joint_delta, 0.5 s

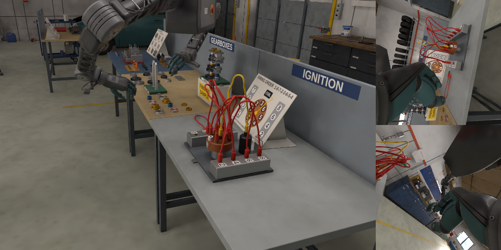R joints -9 79 -72 132 4 31 -17, 113 -86 1100, 32 72 -62, -24 69 68, 28, tips 15 25 125, 21 68 126, 4 68 125, -12 69 122. L joints 37 78 -83 114 -57 73 12, 208 246 1052, -3 -66 -75, 98 14 -16, 25, tips 15 -27 124, 21 -67 126, 4 -67 125, -13 -67 121. Torso joints 605. Base. Camera -459 1467 1500, 27 -88 -39, -95 -30 2

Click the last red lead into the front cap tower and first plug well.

R344503498454737523341499t500500500i500500500m500500500r500500500 L472413393598296346737500t500500500i500500500m501501500r500499500 T499 B500500500
